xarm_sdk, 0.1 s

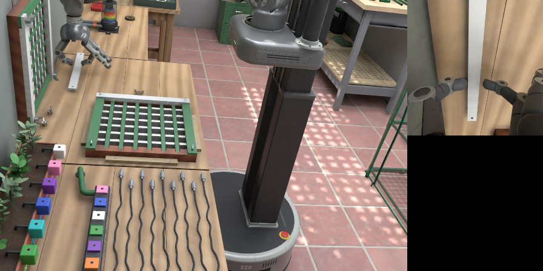R 727 -217 818, -3 0 -100, -100 -3 3, 30, tips 0 -28 158, 30 124 157, 0 26 160, -30 125 157. Base. Camera 484 1468 1600, -16 -83 -54, -99 10 13
arm.set_servo_cartesian([727.3, -216.8, 818.2, 178.1, 0.1, -88.2])
arm.set_gripper_position(169)
arm.move_thumb(0.0, -28.1, 157.9)
arm.move_index(30.3, 124.5, 157.3)
arm.move_middle(0.0, 25.5, 160.0)
arm.move_ring(-30.3, 124.7, 157.0)
base.move(0.0, 0.0, 0.0)

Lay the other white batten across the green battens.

arm.set_servo_cartesian([727.4, -216.9, 814.6, 178.1, 0.1, -88.1])
arm.set_gripper_position(167)
arm.move_thumb(0.0, -27.5, 157.8)
arm.move_index(30.3, 123.8, 157.5)
arm.move_middle(0.0, 25.7, 159.8)
arm.move_ring(-30.3, 124.3, 157.3)
base.move(-0.1, 0.0, 0.0)
